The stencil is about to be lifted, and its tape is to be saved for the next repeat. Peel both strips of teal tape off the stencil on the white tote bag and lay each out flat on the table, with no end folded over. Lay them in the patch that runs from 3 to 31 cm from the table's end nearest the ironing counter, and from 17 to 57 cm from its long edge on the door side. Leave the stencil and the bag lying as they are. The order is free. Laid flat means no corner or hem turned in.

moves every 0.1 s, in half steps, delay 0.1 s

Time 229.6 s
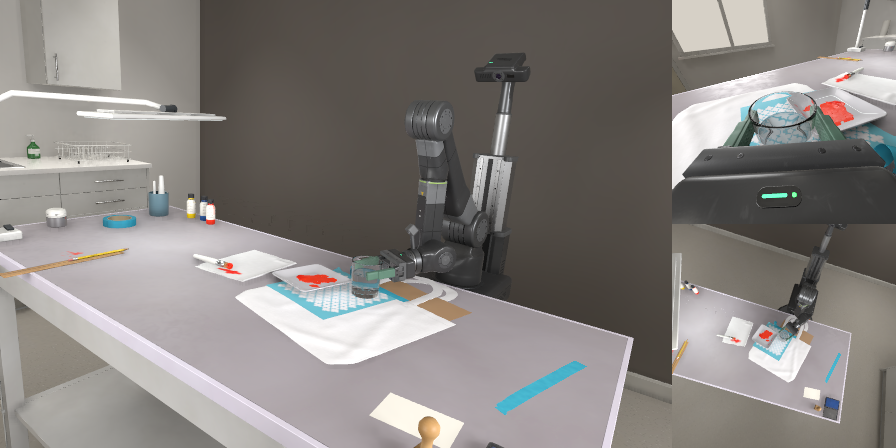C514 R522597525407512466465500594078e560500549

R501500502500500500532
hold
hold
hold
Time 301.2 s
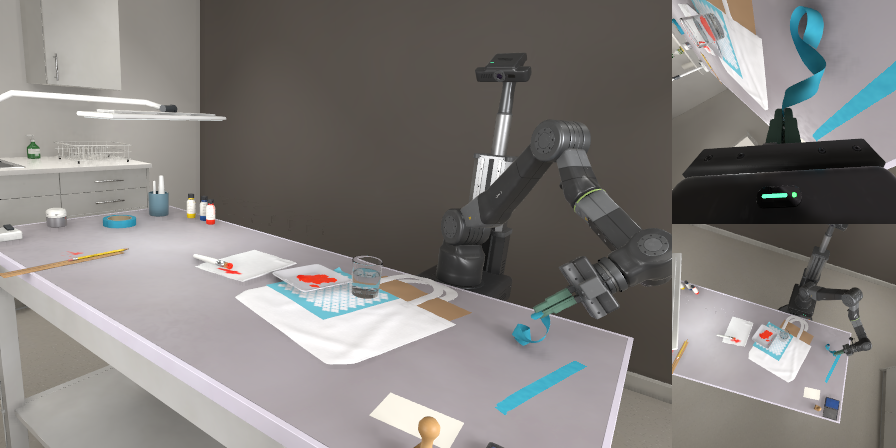C514 R604590455422562512551573456001e635510525

R497528495499514498500
R500530500499510498500
R502528507
R505528510498502499500
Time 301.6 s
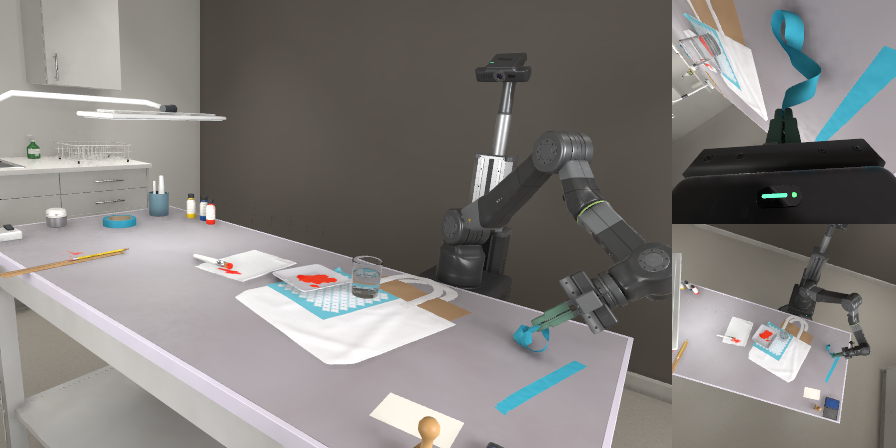C514 R604597454425563519548572450001e636515521

R507524512
R507520512
R507516512
R507514512
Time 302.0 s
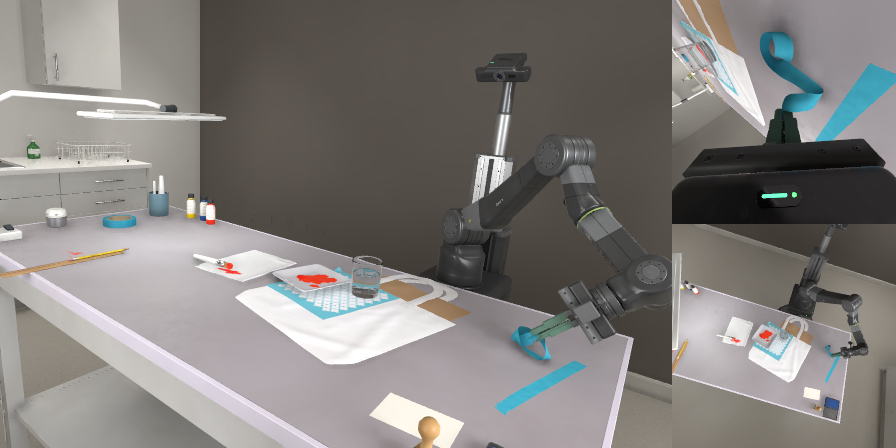C514 R605602456425563519548572449001e637516520

R507512512
R507510512
R507510512
R509510513
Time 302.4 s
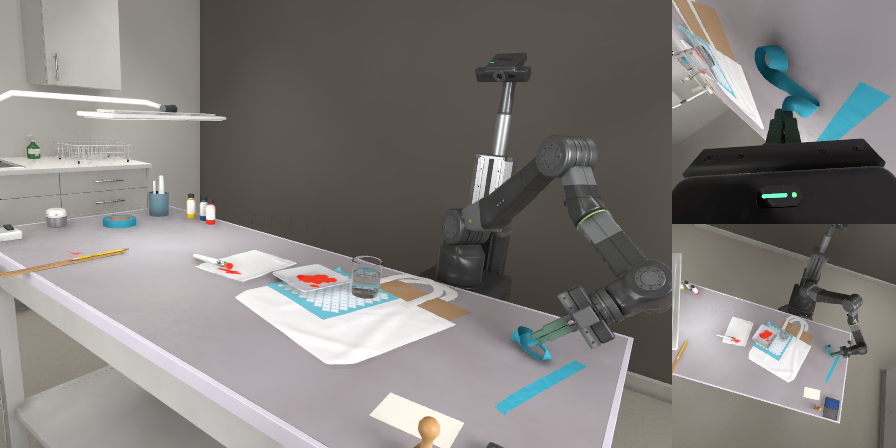C514 R607605457425563519548572449001e638516521

R509510513
R507508512
R502504509
hold
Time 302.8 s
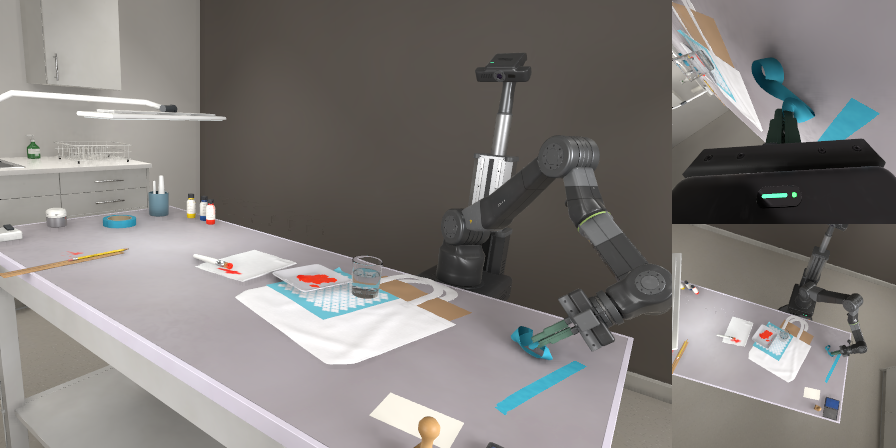C514 R609607460425563519548572449001e639516521

hold
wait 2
R492478498
R486458492
R481442488500502500500
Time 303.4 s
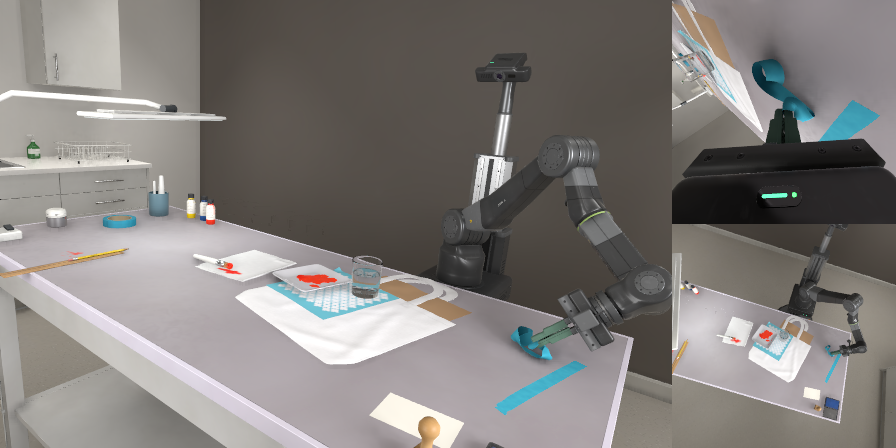C514 R608605459425563519548572449001e638514522

R479438487
R476436484
R474436484501498502500
R467436477503496503500
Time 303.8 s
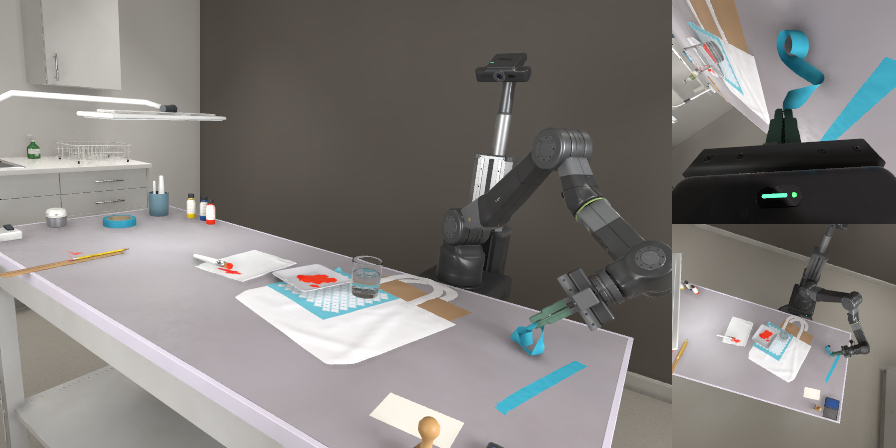C514 R604593456425564519548572449001e635511523

R461438471503496503500
R455436468501496504500
R454436467501494504500
R455436468503492505500
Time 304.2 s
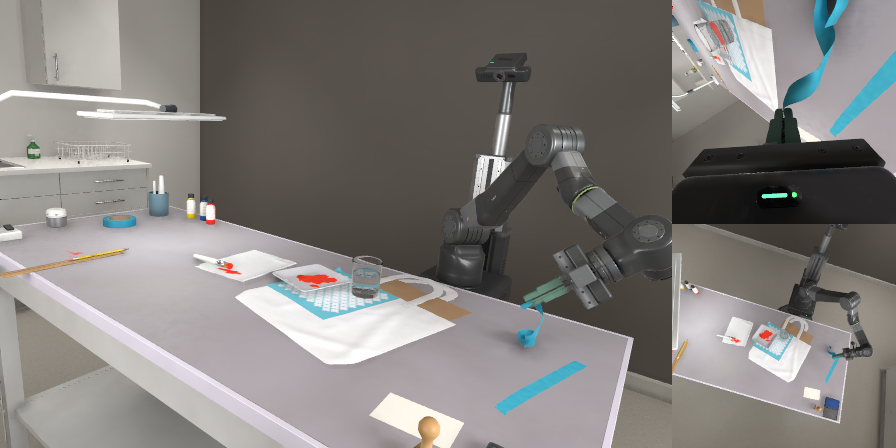C514 R594578449423561518548574452001e629510523

R455440468503494505500
R458450466503494503500
R460464465503496503500
R466486467
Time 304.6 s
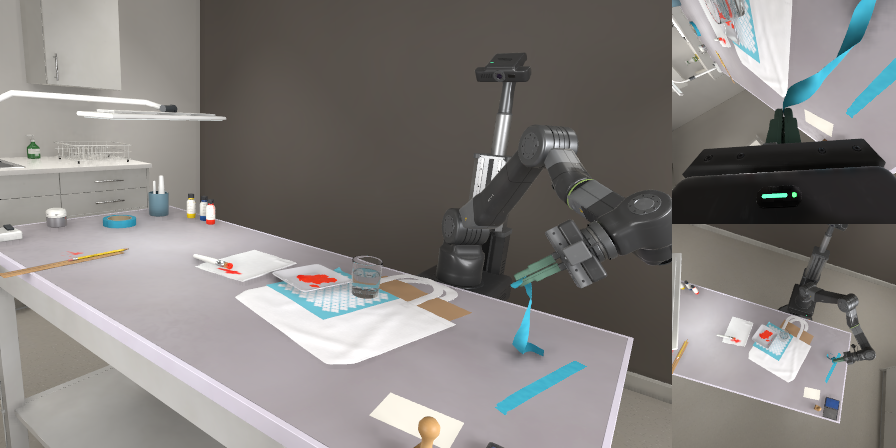C514 R585567441421559516548576457001e625512520

R472506468499498502500
R482524476
R490534484
R497540495
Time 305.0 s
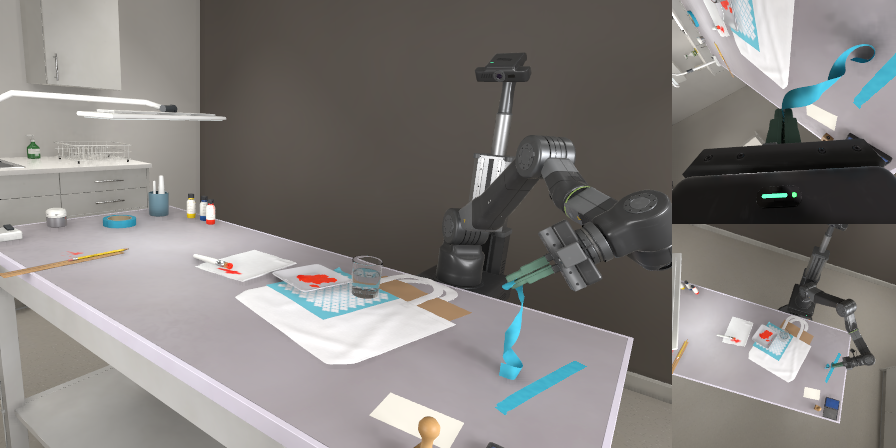C514 R580570435420558516548577458001e623519515

R503542503
R510544509
R513542512498502499500
R516540517499504498500
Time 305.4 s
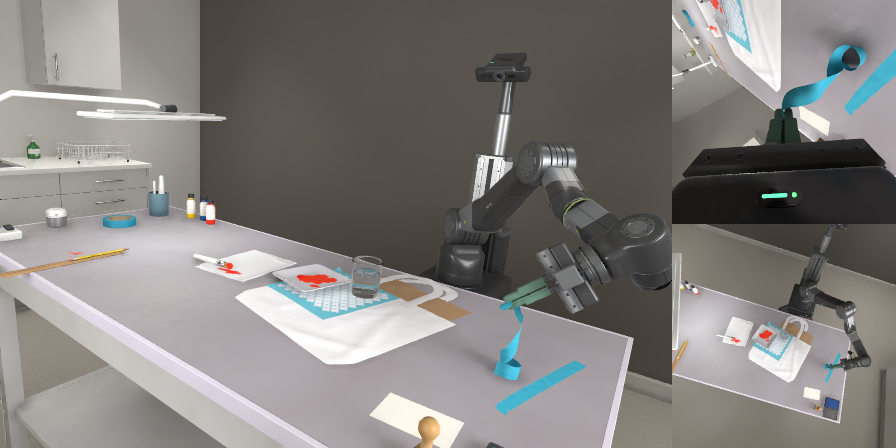C514 R581579435420558516548577457001e624521514

R521540521497504497500
R526540525497504497500
R529540528497506497500
R529538530497506497500
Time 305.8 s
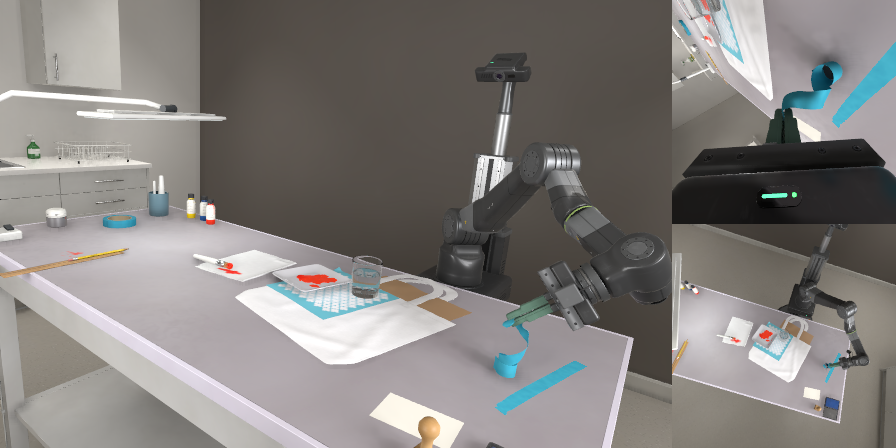C514 R586588439422560517548575455001e627520514

R529538530497506495500
R529536530497506495500
R529536530497506497500
R529532530
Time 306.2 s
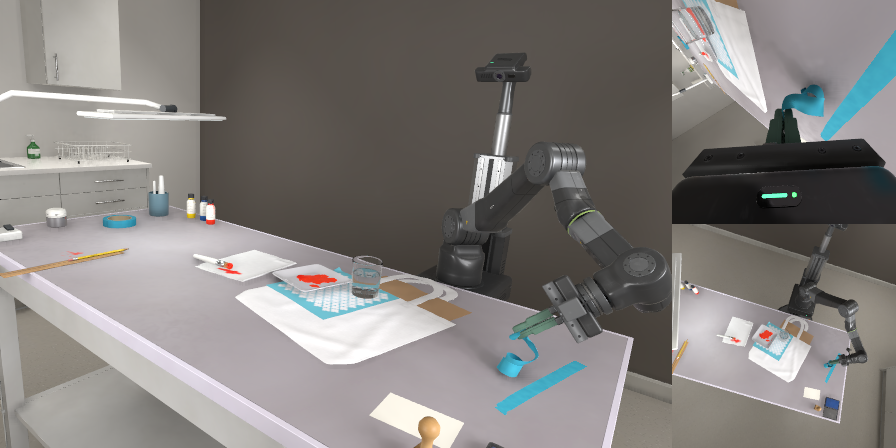C514 R592597445424562519548573451001e630520515

R529526530499502498500
R531520530
R528518532
R531518530
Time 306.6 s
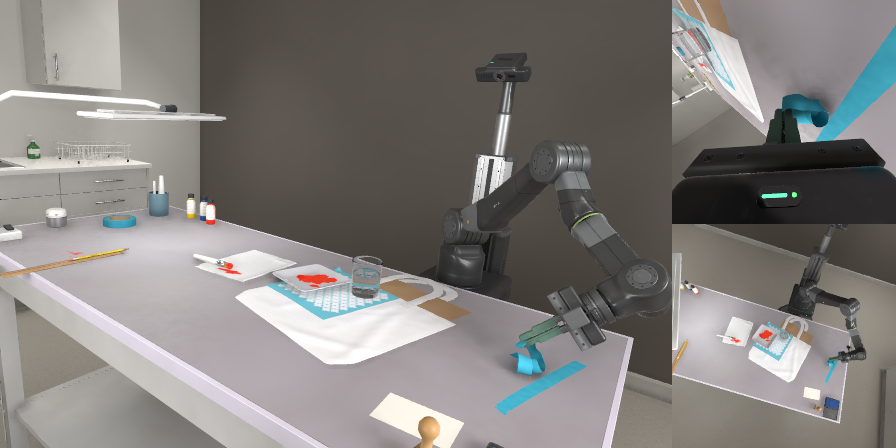C514 R598602450425563520548572450001e633519517

R529516530
R527510529
R523506526
R522506523
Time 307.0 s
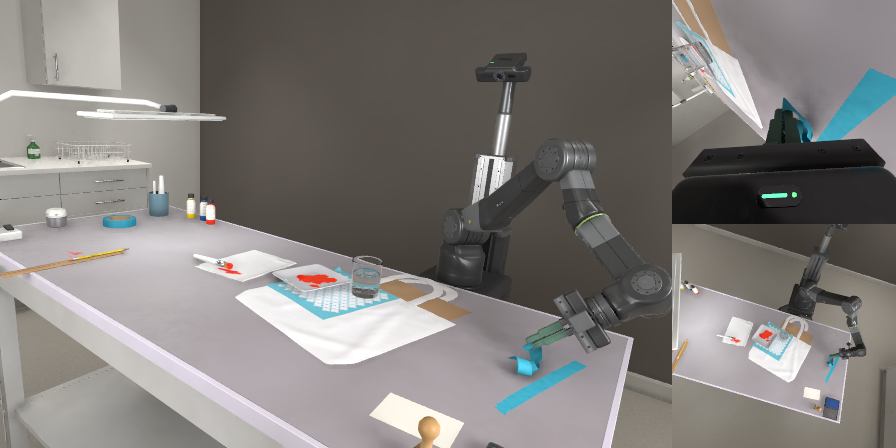C514 R605606456425563520548572450001e637517520

R522504525
R522504525
R518502522
R510500514
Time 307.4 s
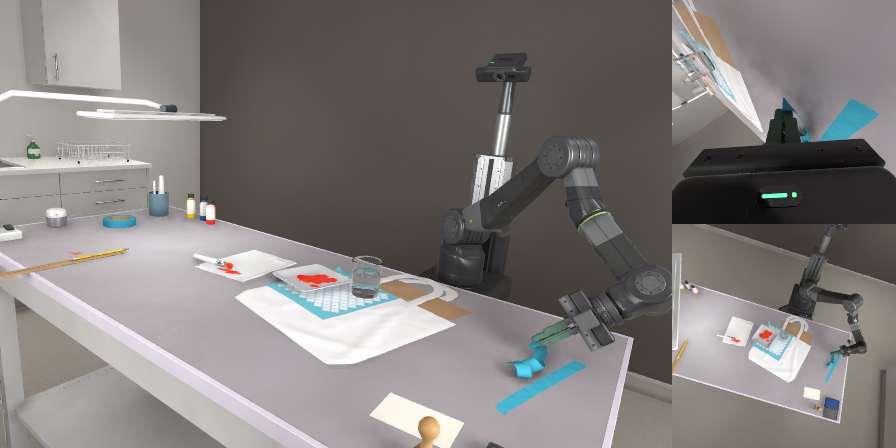C514 R609607461425563520548572450001e640516522

hold
hold
hold
hold
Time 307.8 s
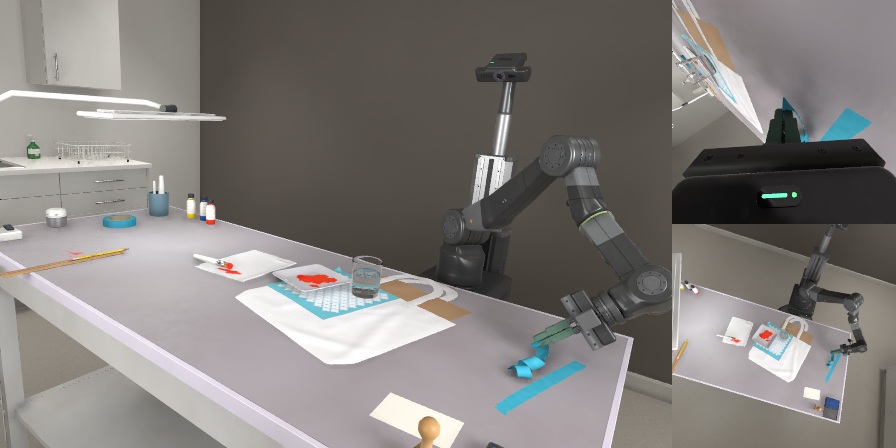C514 R610607461425563520548572450001e640515522

R501498504
hold
hold
R501498502
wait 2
R493496504500504500500
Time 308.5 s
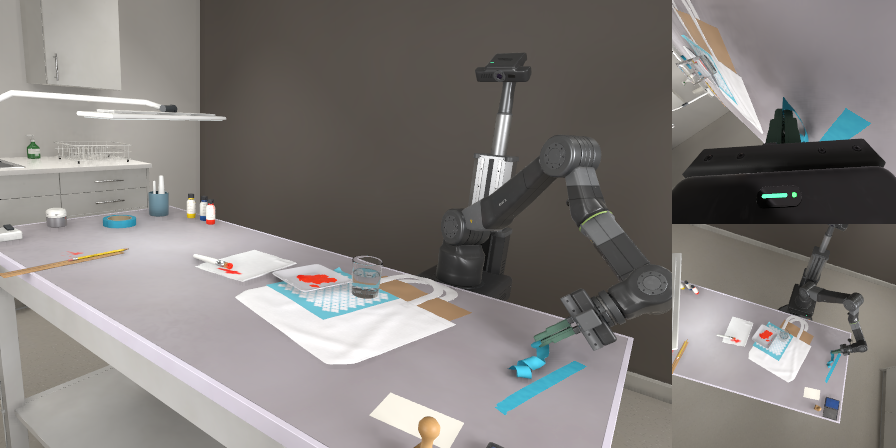C514 R611607462425563520548572450001e640515522

R486496504500510500500
R484496504498512499500
R484498504498512501500
R484498506499512502500
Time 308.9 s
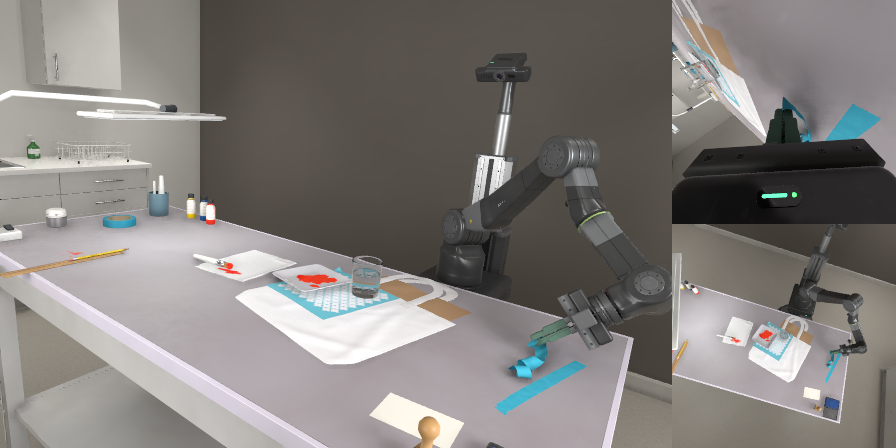C514 R608607462427563524544572446001e638516521

R482498505500512500500
R482496503500512500500
R484496504500512500500
R486498504500512500500
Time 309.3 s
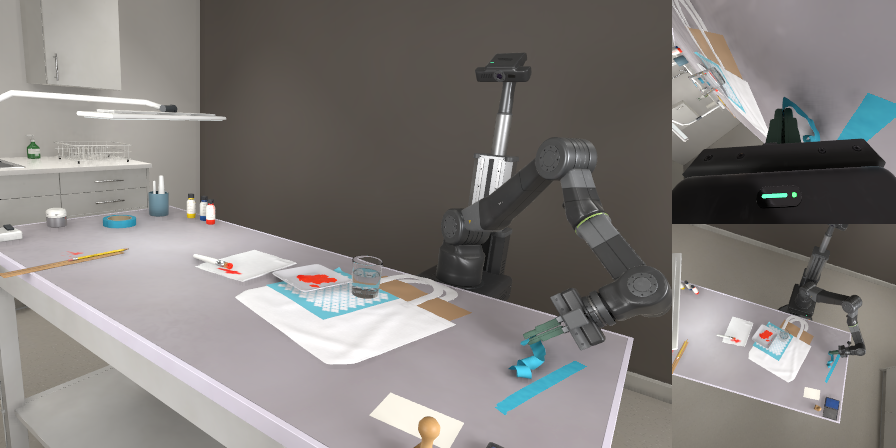C514 R605607462429563531539572443001e636518519

R486496506499512502500
R485496508498512501500
R486498510498512499500
R486498512500512500500
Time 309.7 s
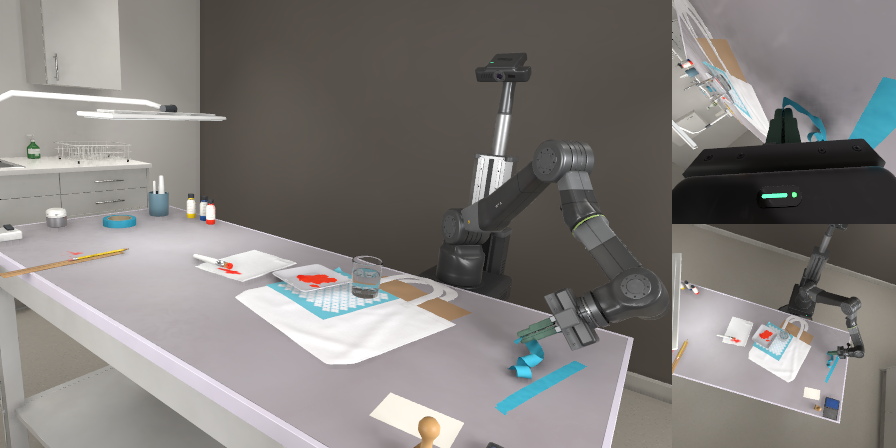C514 R602607463431563536534572440001e634518518

R488498511500512500500
R495500511500512500500
R501500511500510500500
R510502507500506500500
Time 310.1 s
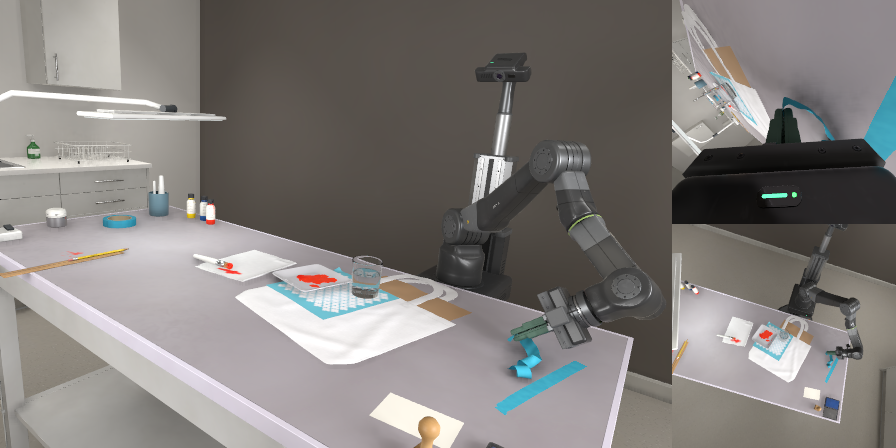C514 R600607465435563543528572437001e632519516

R517504505
R520504504
R520504504
R520504504
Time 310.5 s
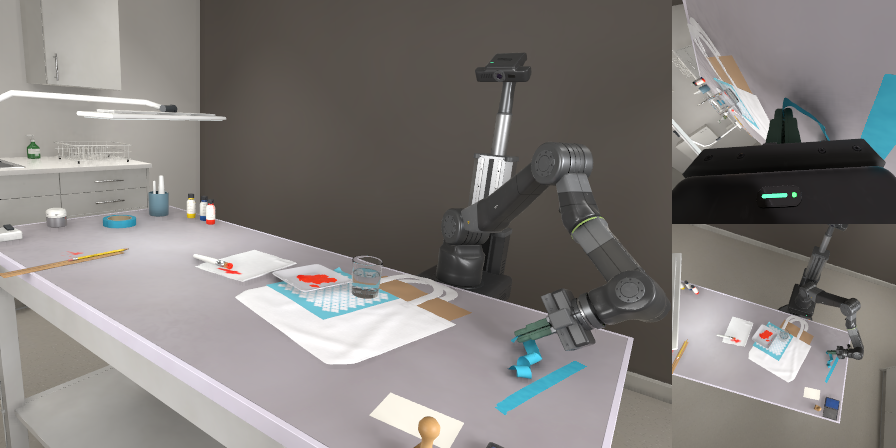C514 R604608466436563544527572436001e634520516

R518502503
R511500503
hold
hold
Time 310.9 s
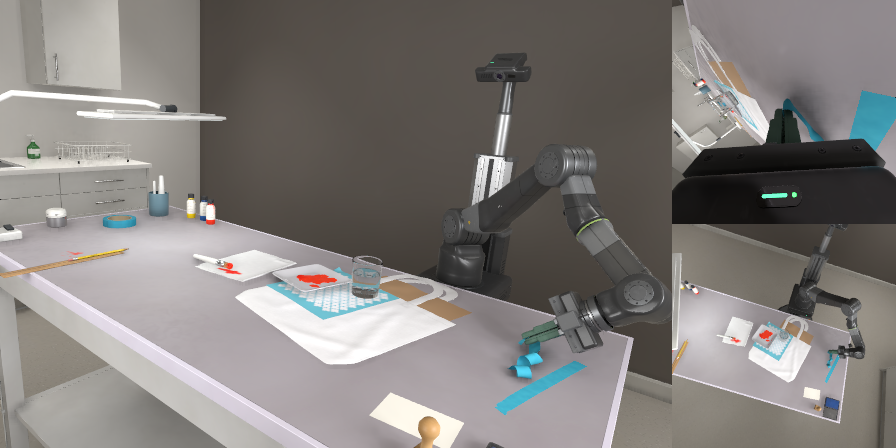C514 R607609466436563544527572436001e636521516

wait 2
R500492500500496500500
R499488496500490500500
R499484496500486500500
R501484496500484500500
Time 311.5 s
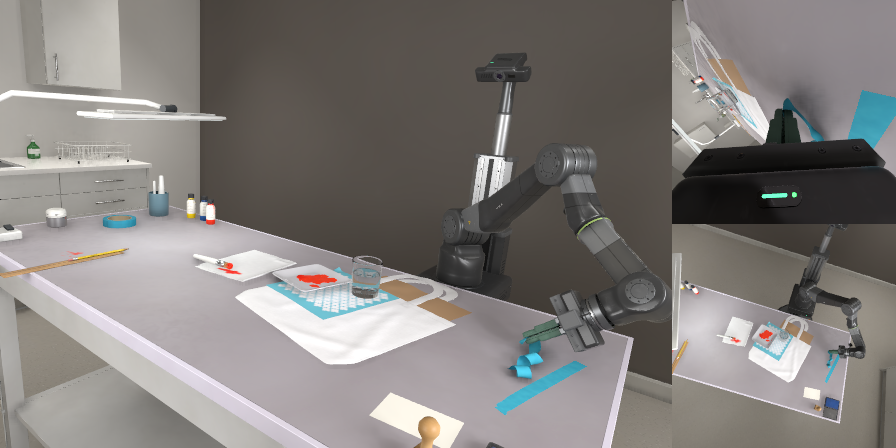C514 R607607465434563541530572438001e636519517

R502484494498484499500
R502484494500486500500
R500482494500486500500
R500484494500484500500
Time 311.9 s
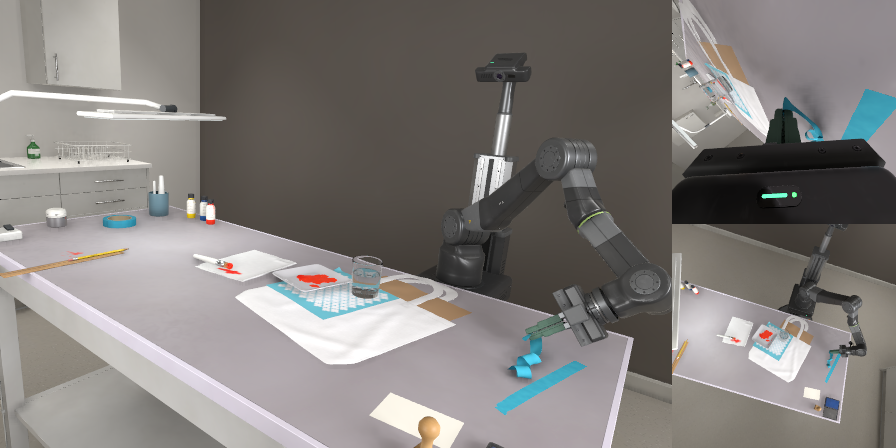C514 R607604463430563533537572442001e637516520

R501484496498484499500
R502484494498484499500
R502482494500486500500
R500482494502486501500
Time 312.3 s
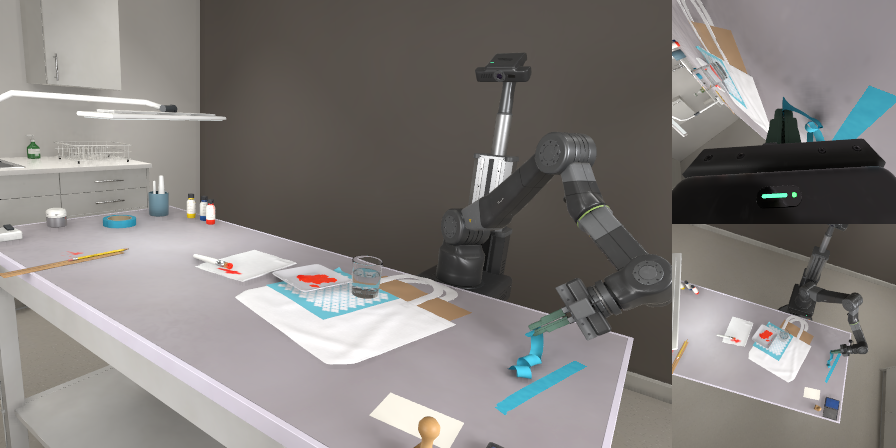C514 R607601461426563524544572446001e637513523

R497476491501484502500
R495470490503484505500
R491466487503484505500
R490462484505484506500
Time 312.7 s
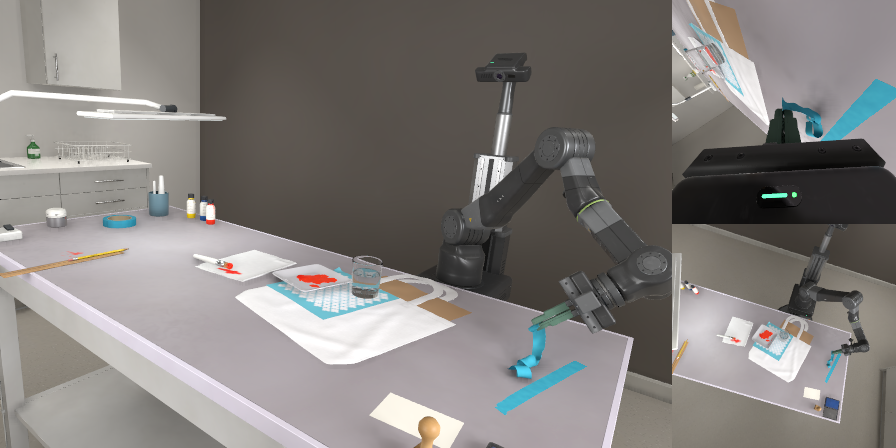C514 R607597459423562518548573452001e637511524

R488460484506484506500
R488460484506484508500
R488460484504484507500
R490460484504484507500
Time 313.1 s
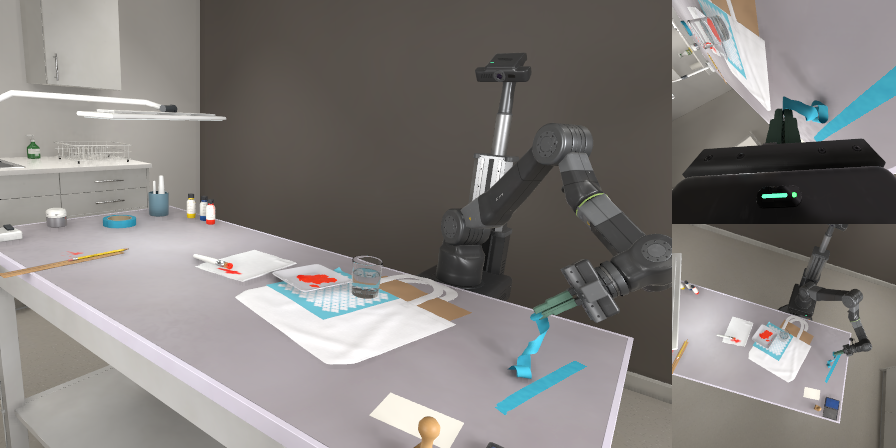C514 R604588455418557510549578462001e636508527

R490462484505486506500
R490464484503490503500
R489468488501494502500
R490472491
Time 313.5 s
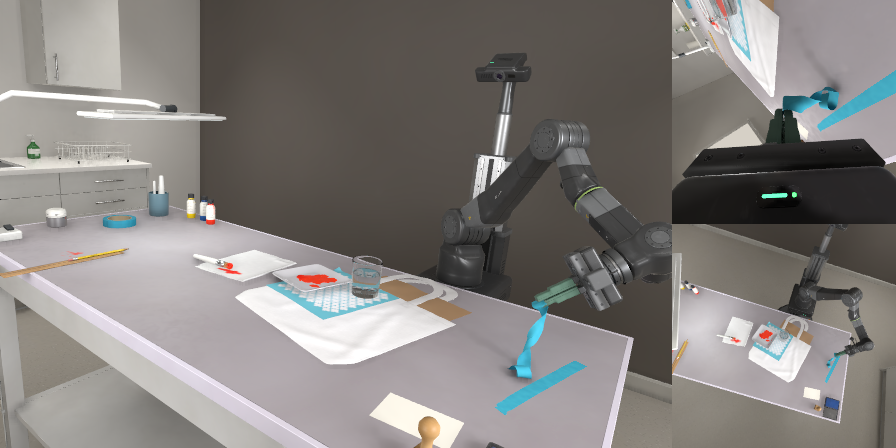C514 R602580451416554504550581468001e635506528

R492476491
R494476494
R492476493
R492474491500498500500
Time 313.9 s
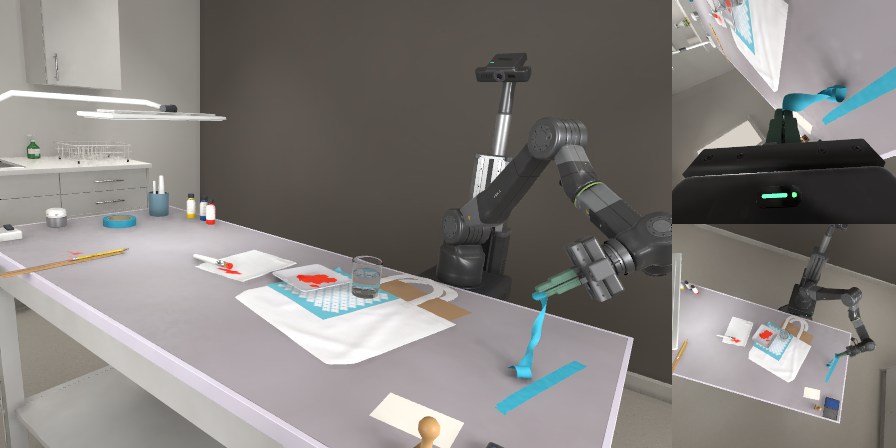C514 R600575449415553504550581469001e633506528

R492476491
R492474493
R492474493
R494474494
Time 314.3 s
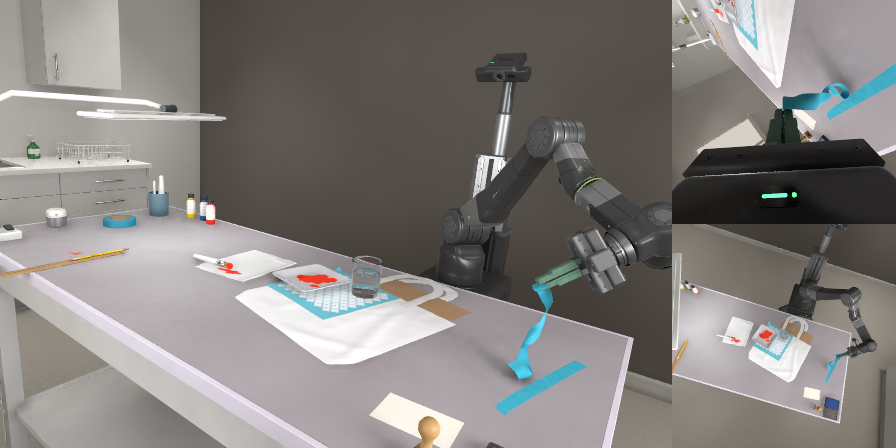C514 R599570447416553503550581469001e632505528

R494476494
R494478494
R495486496
hold
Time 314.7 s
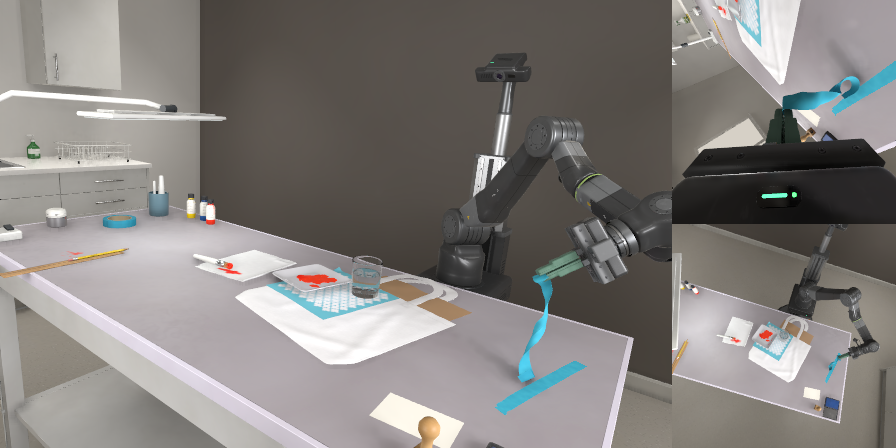C514 R597565445416553503550581469001e631505528

R499498504
hold
hold
hold
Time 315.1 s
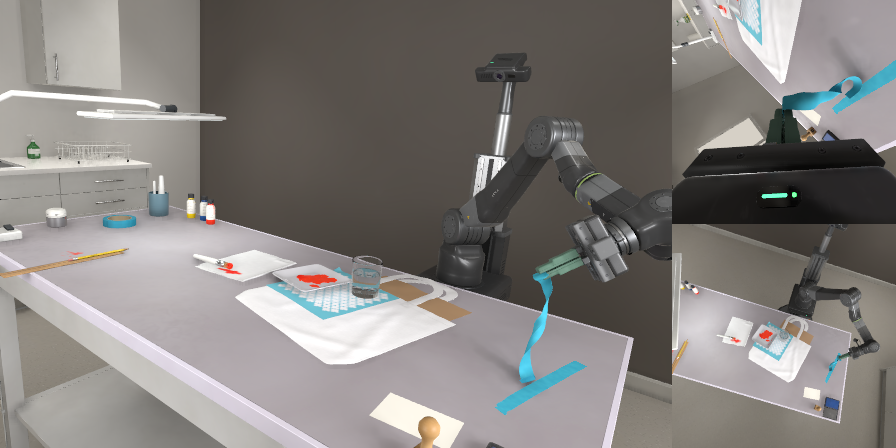C514 R597565445415553503550581469001e631505528

hold
hold
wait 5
R497498503
R478496504499500498500
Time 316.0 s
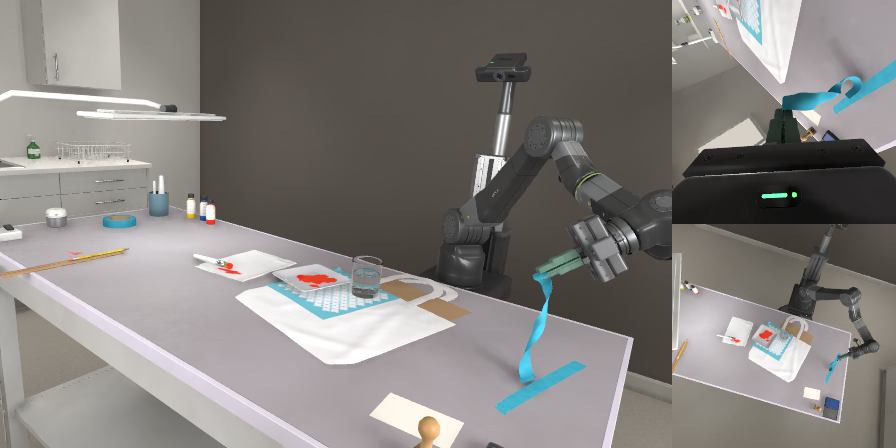C514 R597565445415553503550581469001e631505528

R459492504497500495500
R444490504497500495500
R439490502497500495500
R436494504497500495500
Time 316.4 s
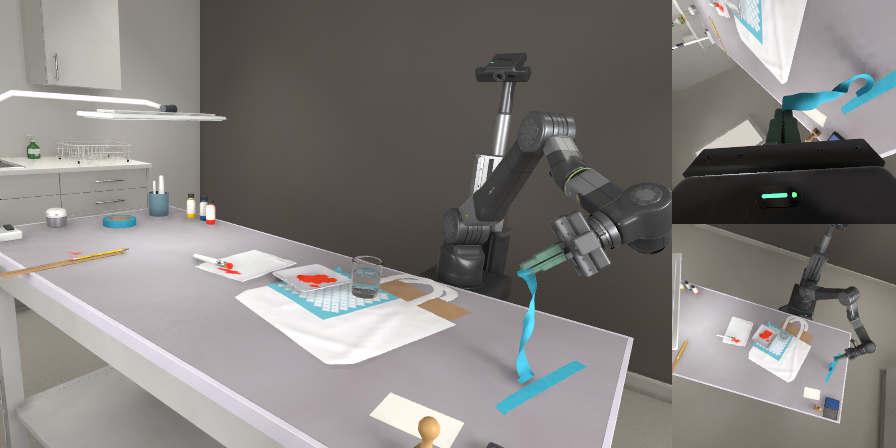C514 R586564445417556502553579468001e626502530

R438494504497500495500
R445500502
R452506500499500498500
R458512500
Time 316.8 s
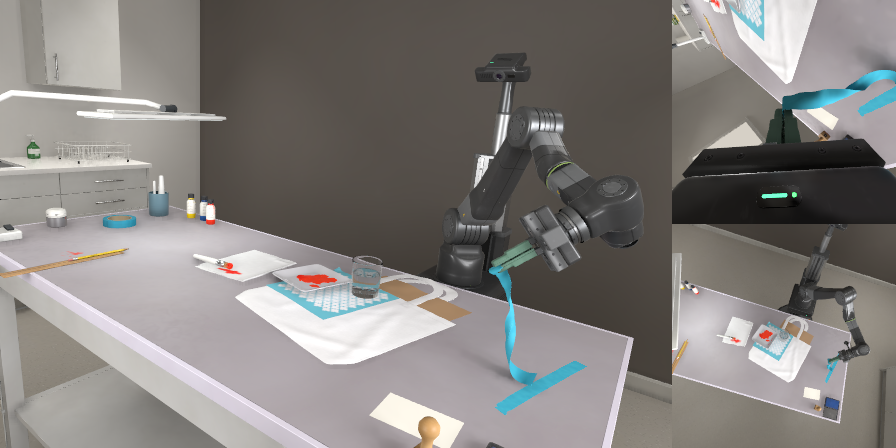C514 R574565445419558502555577466001e620501530

R462516501
R468526501
R477532501
R490538505
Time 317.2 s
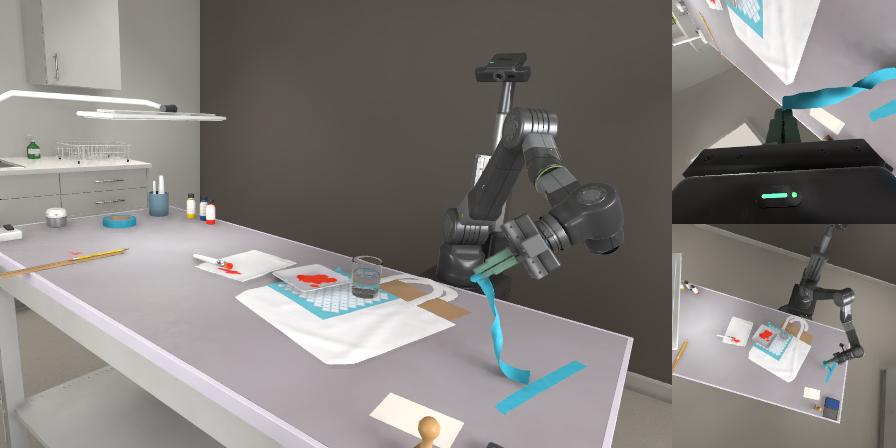C514 R568570445419559502555577466001e616502528

R500540508
R506540508
R510540507
R515540511499498498500
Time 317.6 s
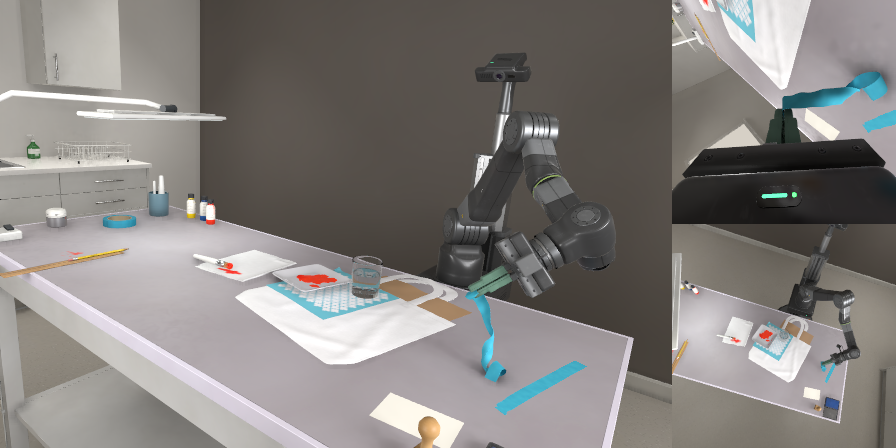C514 R568579446419558502555577466001e617504526

R521540515
R526538518499498498500
R532538518497496495500
R532536520
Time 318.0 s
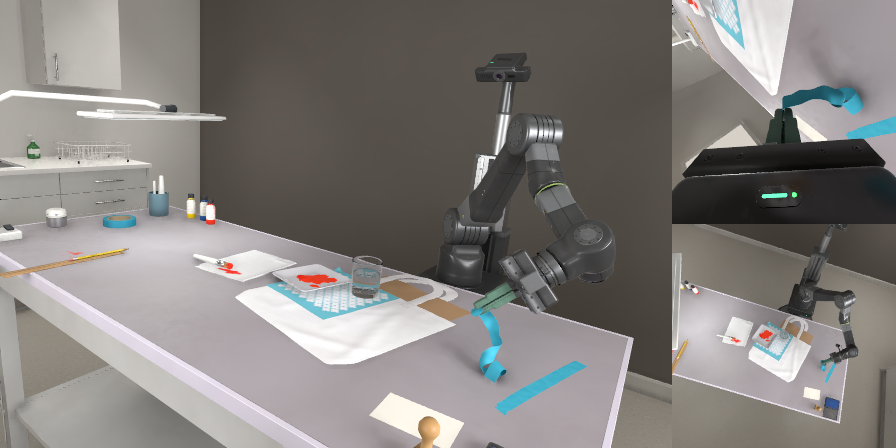C514 R574588449420560499557575466001e620504526

R532536520497498495500
R533538521497498495500
R533536521497496495500
R533532521
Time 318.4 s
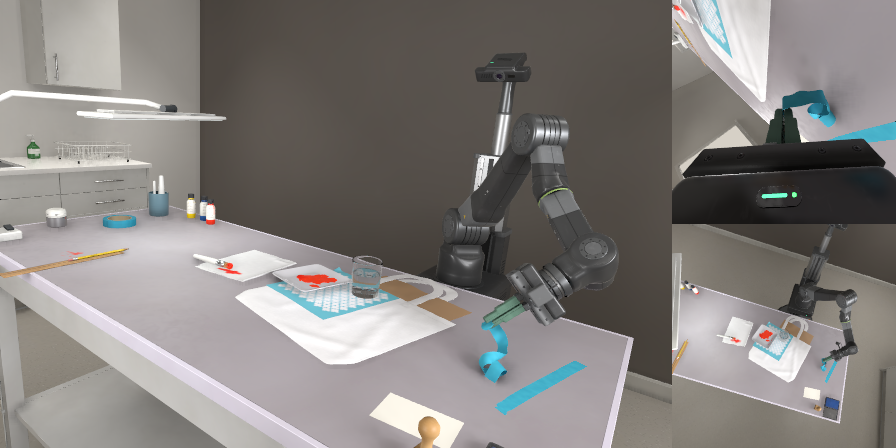C514 R581596452422562496560573466001e623505527

R533528521499498498500
R533524521
R533520521
R533518521
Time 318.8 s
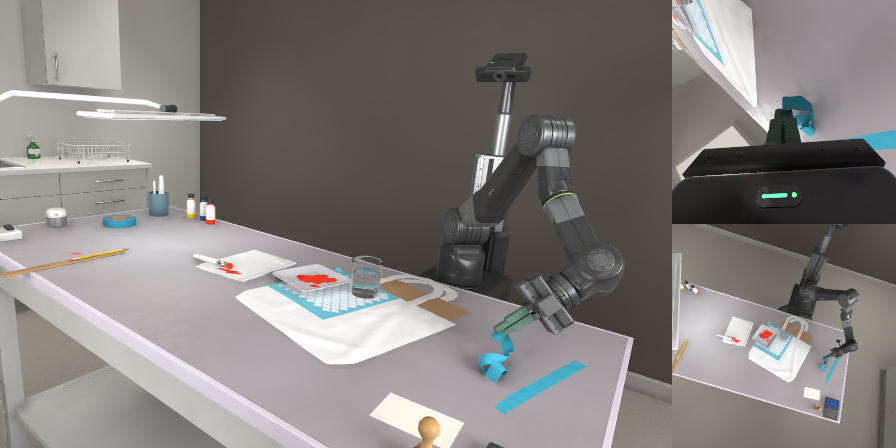C514 R589602456422563495560572466001e628505527

R533518521
R533514521
R532512520
R528510519
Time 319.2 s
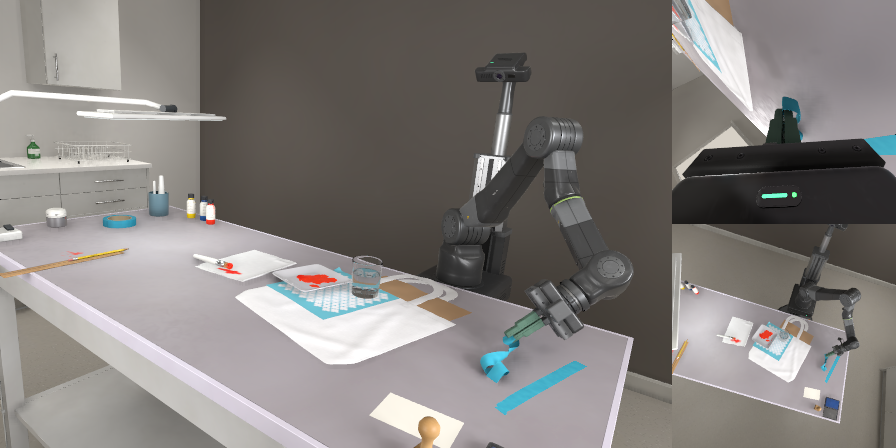C514 R595605459422563495560572466001e631506527

R526508516
R526504516
R524504516
R524504516
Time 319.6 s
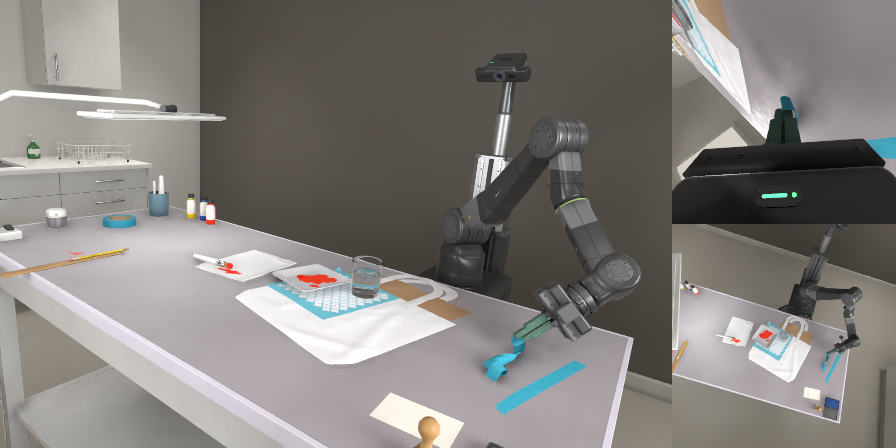C514 R602607462422563495560572466001e635506529

R523504515
R514500510
hold
R501498502
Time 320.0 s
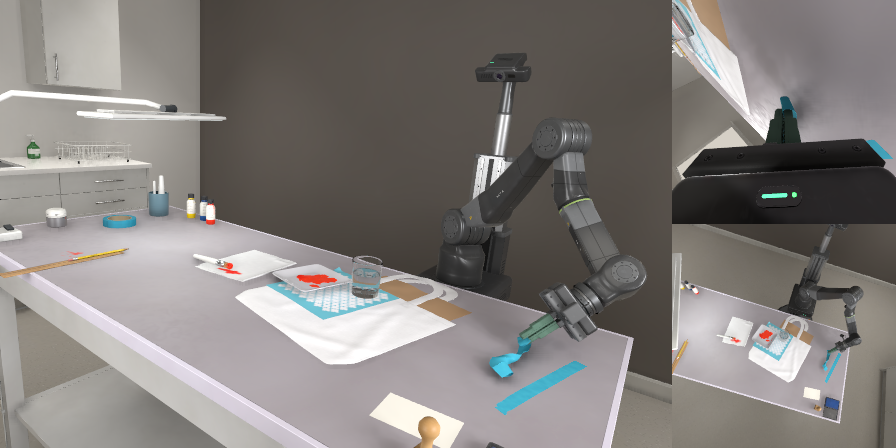C514 R605608464422563495560572466001e637506529

hold
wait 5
R506502500
R511504497501498498500
R512508495
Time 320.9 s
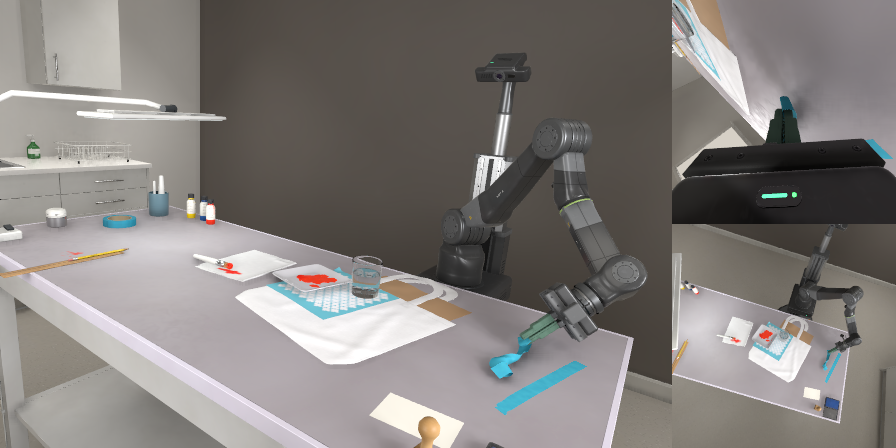C514 R606608464422563495561572466001e638507529

R509508497
R507508498
R504506499
R501504502
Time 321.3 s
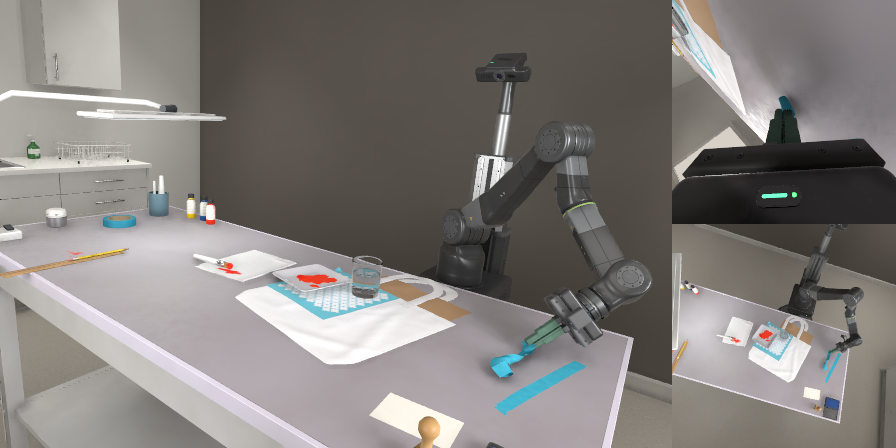C514 R607610462423563495561572467001e639508528

R499502504
hold
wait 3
R499502502
hold
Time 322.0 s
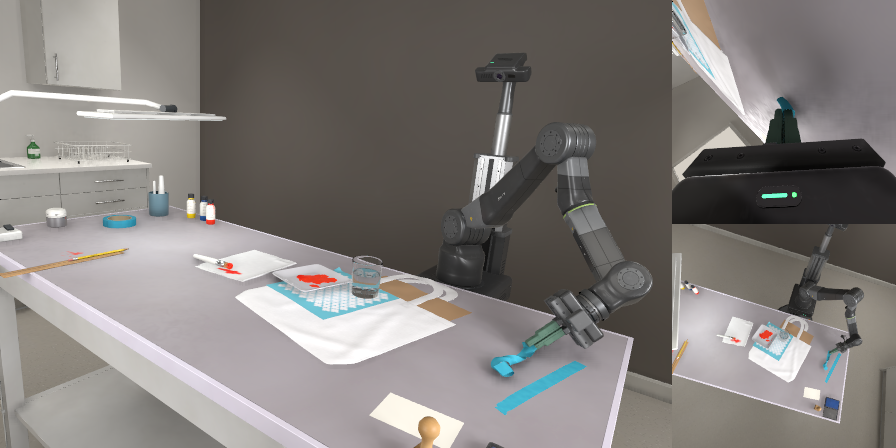C514 R607611462423563495561572467001e639508528

R499504504
R499504504
R499506504
R499498502
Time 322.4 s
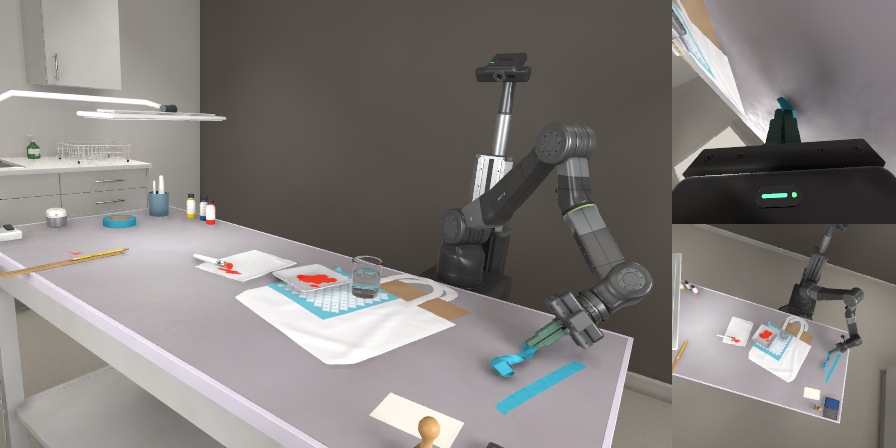C514 R608611462423563495561572467001e639509527

hold
hold
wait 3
R498500501511498497500
R498500501522496496500
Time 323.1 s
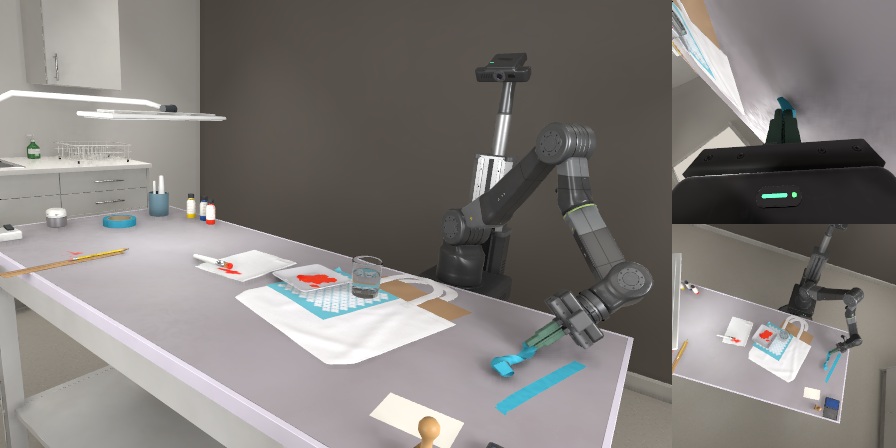C514 R607611462423564495561572468001e639509527

R498500501526494495500
R498500501528492496500
R498498501526494495500
R498498499522496496500
